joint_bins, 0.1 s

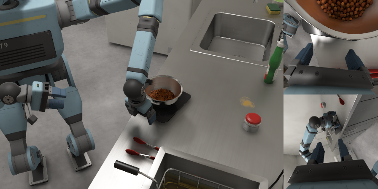R joints 77 25 -78 109 -103 30 -86, 531 101 205, 17 93 -34, -6 -34 -94, 42. L joints -56 141 31 100 108 -67 161, 576 393 51, -12 23 -97, 88 48 0, 94. Torso joints 278. Camera 1401 62 956, -69 28 -67, 38 92 -1

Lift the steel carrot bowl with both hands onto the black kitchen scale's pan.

128 128 128 128 128 128 128 115 126 128 127 127 127 130 128 255 128
